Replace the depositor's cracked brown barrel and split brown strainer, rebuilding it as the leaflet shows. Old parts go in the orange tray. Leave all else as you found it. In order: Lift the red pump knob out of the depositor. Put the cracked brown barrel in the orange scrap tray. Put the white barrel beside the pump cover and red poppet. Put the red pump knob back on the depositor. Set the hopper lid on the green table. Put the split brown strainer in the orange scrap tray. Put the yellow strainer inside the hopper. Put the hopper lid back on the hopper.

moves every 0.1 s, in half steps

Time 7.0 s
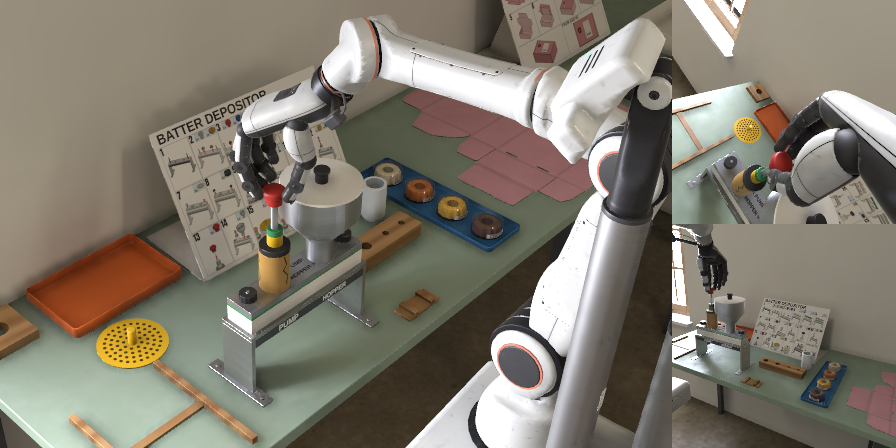C537 R482725576500600500404500529027t522542676i530590678m505592678r482585673l461588655e594662504

R500428500t502524493i499486496m501491497
R493438502t502527491i499485495m501490496
R483450507
R462468519t502528491i499483495m501488496r500498500l500498500
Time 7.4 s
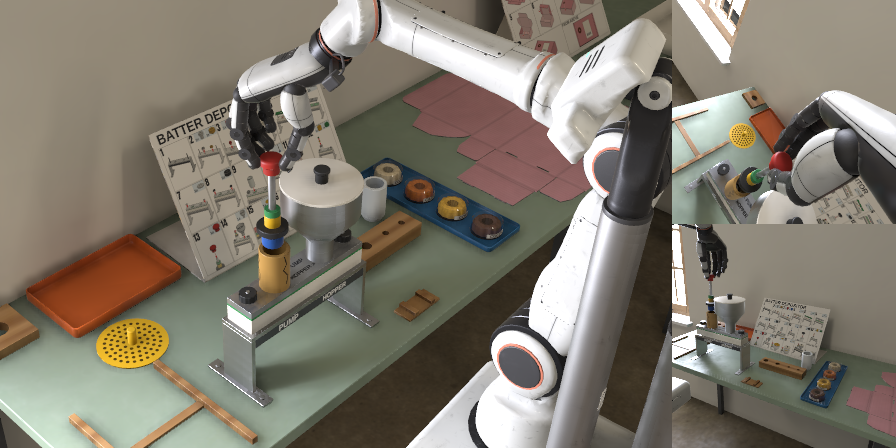C537 R480711577500600500404500529026t522543676i530589678m506592678r482585673l461588655e592661506

R442482529
R434510535
R436538537
R443566535
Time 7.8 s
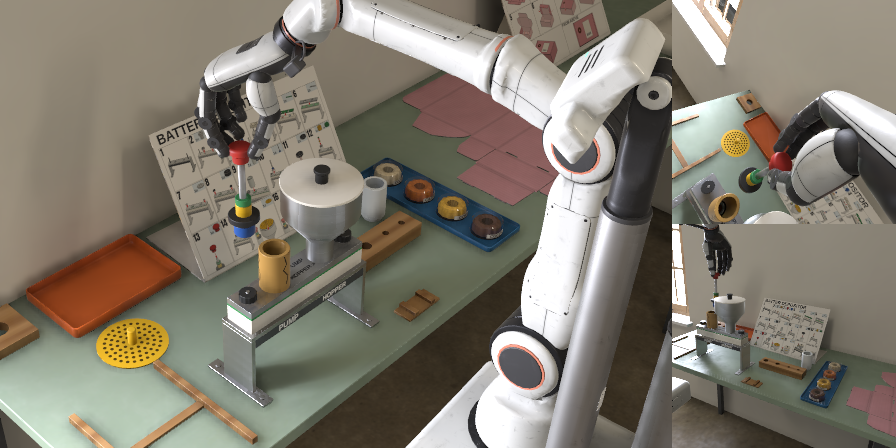C537 R467713583501600500404501529026t522543676i531589678m506592678r482584673l461586655e581660516

R450584533
R456594528
R461596527
R463596526503500503500
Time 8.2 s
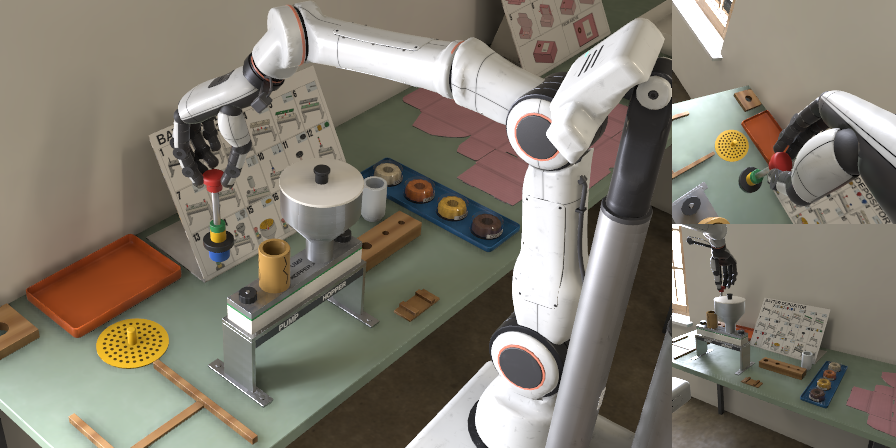C537 R456733590501600500404501528026t522543676i531589678m506592678r482583673l461586655e571660523

R466600526
R466598523
R466598523
R469600523
